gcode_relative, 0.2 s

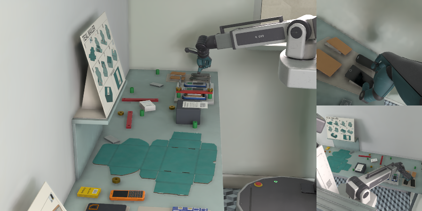R 560 -327 48, 7 0 -100, -6 -100 0, 26, tips 16 17 107, 16 79 105, 6 36 87, -8 32 78, -18 32 70. Base. Camera 271 2451 941, 17 -91 -37, -98 -19 0

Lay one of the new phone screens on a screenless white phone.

G91 G1 X0.1 Y0.0 Z-1.8
